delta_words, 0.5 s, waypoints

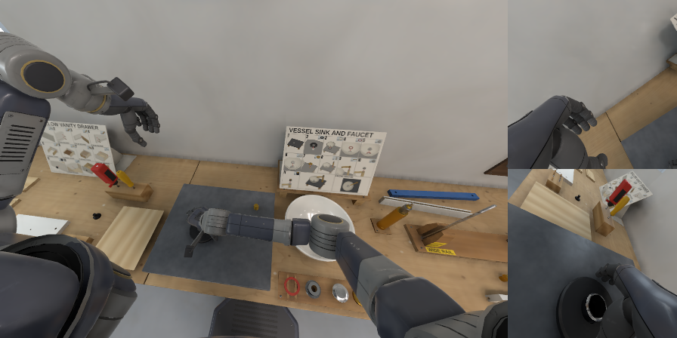R -202 668 258, 1 100 5, -84 -2 55, 96, tips 17 -22 117, 21 116 118, 4 117 119, -12 118 115, -28 113 96. L -292 295 376, 0 100 0, -13 0 -99, 44, tips 15 -18 124, 21 -76 125, 4 -77 125, -12 -78 122, -27 -80 109. Base. Camera 1540, 0 76 65, 100 0 0

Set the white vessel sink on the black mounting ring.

R right 11 up 19 away 7 tipaway 0t500499500i500500500m500500500r500500500l500502499 L right 7 down 5 near 1 cw 2 open 3t500503500i500499500m500499500r500500500l500500500 B500500500
